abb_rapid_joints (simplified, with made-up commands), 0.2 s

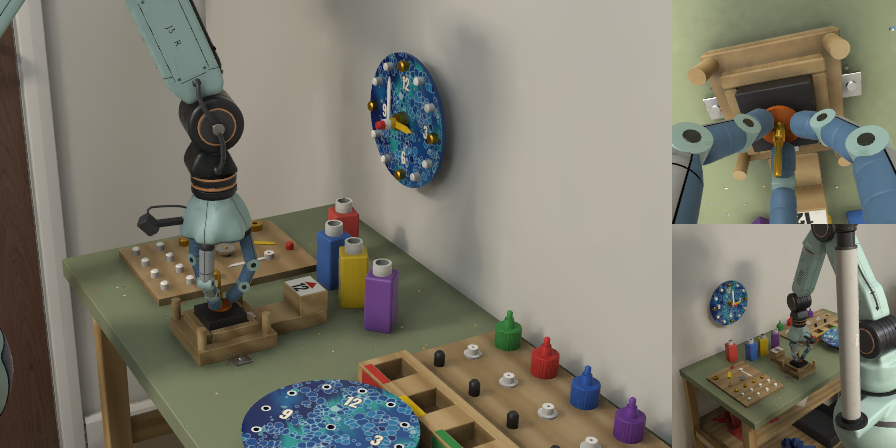R joints 8 22 129 3 21 -60, 353 -54 71, 0 0 -100, 65 76 0, 16, tips 0 -17 147, 12 7 147, -15 8 147. Torso joints 278. Base. Camera -145 -1325 779, 43 81 -41, 88 -47 1
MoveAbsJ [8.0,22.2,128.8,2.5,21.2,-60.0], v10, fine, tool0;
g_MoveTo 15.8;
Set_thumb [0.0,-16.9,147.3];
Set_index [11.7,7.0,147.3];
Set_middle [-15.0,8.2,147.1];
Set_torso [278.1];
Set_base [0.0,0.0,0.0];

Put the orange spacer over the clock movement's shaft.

MoveAbsJ [8.0,23.1,128.7,2.6,20.3,-60.1], v30, fine, tool0;
g_MoveTo 1.1;
Set_thumb [0.0,-7.9,143.3];
Set_index [1.8,0.9,141.5];
Set_middle [-4.7,2.2,141.3];
Set_base [-0.2,-0.1,0.0];
